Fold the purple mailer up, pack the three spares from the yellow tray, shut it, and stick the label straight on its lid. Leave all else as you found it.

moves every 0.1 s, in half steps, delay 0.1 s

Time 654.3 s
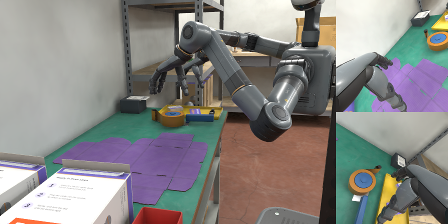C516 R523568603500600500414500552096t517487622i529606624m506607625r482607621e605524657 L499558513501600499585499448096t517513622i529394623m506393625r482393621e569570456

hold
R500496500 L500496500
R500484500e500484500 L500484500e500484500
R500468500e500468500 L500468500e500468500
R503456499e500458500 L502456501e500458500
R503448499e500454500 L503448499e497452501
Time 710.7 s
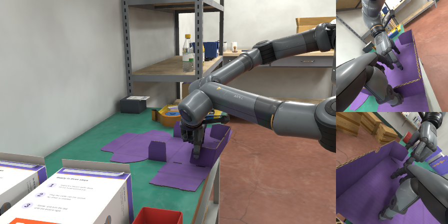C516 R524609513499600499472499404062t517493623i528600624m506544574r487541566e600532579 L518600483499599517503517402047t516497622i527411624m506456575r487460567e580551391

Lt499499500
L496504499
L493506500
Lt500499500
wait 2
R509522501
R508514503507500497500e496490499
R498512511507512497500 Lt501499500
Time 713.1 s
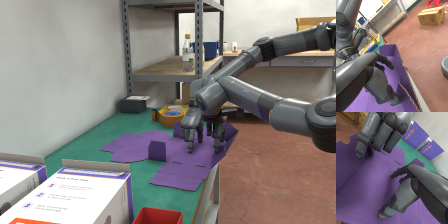C516 R520609517501600500449500414061t519495624i529602624m506544574r487541566e601529581 L538600493502600507475507404046t517495622i527411624m506456575r487460567e578552394

Lt501498501
hold
hold
L495504504t500498500
hold
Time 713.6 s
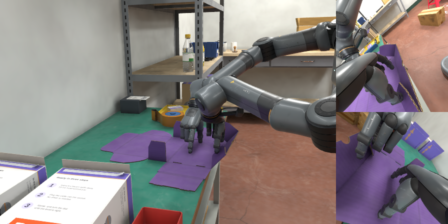C516 R520609517501600500449500414061t519495624i529602624m506544574r487541566e601529581 L538600493502600507475507404045t517494623i527411624m506456575r487460567e578552394

Lt500499500
Lt500500499
Lt500501500
L500504500t500499495i500506492
L506506499t500493487i499511485
L496498495t501490485i500511486
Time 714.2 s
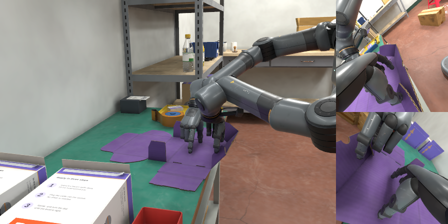C516 R520609517501600500449500414062t519495624i529602624m506544574r487541566e601529581 L539600493502600507475507404043t517494622i527413623m506456575r487460567e578552394

L472484491t501490489i500504493
L454472482t501497496i500504498
L451470472t500498499
L447480465498494499500t500497499i499507498m500500498r500500499
L433494463496482499500t500491498i499510497m500500497r500500497
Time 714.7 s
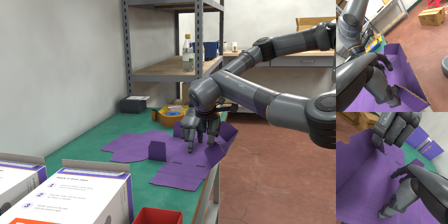C516 R520609517501600500449500414062t519495624i529602624m506544574r487541566e601529581 L533595489502600507475507403027t517483608i527425609m506456575r487460567e577549394

L425506462493472500500t500499500i500499500m500500499r500500499
L423510461493468500500i500496501m500500501r500500501
L423510461494468501500e494486498
L426510460494468501500r500500501
L429510462493470500500
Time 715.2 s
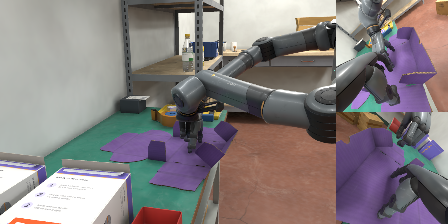C516 R520609517500600500449500414062t519495624i529602624m506544574r487541566e601529581 L514595478501600502498502400023t517481608i526426609m506456574r487460567e575546393

L436512467489470498500
L439512469489470495500
L442514471489470495500
L442514471488472497500
L442516471489472498500
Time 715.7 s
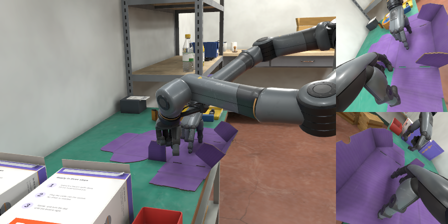C516 R520609517500600500449500414062t519495624i529602624m506544574r487541566e601529581 L498597468504600494526493404024t517481608i526426609m506456575r487460567e572544396

L446524476491470496500
L452538485489470495500
R499524512503502499500 L461550493488470497500
R499522512499502502500 L472562498488470497500
R499520512498500503500 L486558503492478497500
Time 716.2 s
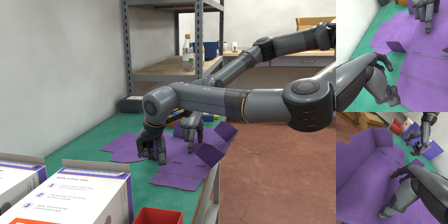C516 R520609517500600500449500414062t519495624i529602624m506544574r487541566e601529581 L486605462510598486551483416024t517481608i526426609m506456575r487460567e568544404

R501518513495500504500 L497540505496490499500
R501516513492500504500 L502526504
R503514514491500506500 L502518504
Rt497499499m500500501r500500501 L506514502
R501516510493500503500t496498499 L516510501
